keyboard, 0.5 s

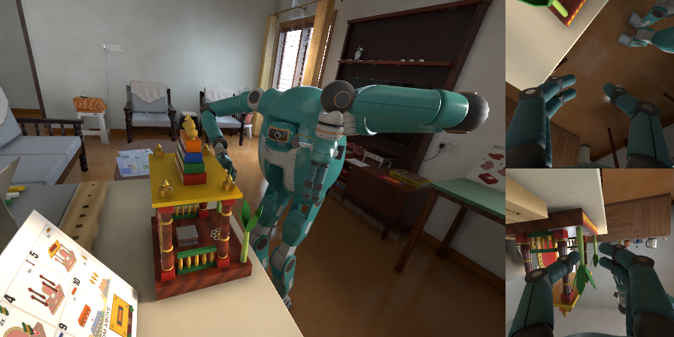R -67 428 862, 21 36 -91, 98 -3 21, 27, tips 0 -23 146, 12 21 147, -12 21 147. L 190 266 529, 0 100 0, 43 0 90, 40, tips 0 29 145, 12 -28 146, -12 -28 146. Base. Camera 539, 5 38 92, 99 -12 0

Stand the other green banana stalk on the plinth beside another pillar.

esc
